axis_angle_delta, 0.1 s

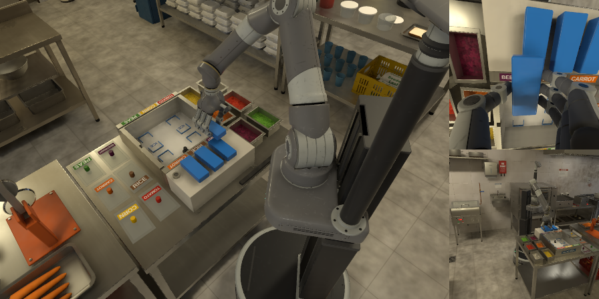R 444 -312 997, 5 9 -99, 56 83 10, 50, tips 0 -34 175, 30 39 178, 0 39 178, -30 39 178. Base. Camera 144 606 1929, 18 -64 -75, -98 -21 -5

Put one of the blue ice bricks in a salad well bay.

position: 6.4 1.2 -0.6; rotation: -0.11 -0.38 -0.92 0.5; gripper: 3.5; thumb: 0.0 1.7 -0.5; index: 0.0 -0.9 -0.2; middle: 0.0 -0.9 -0.2; ring: 0.0 -0.9 -0.2
base: 0.0 0.0 0.0
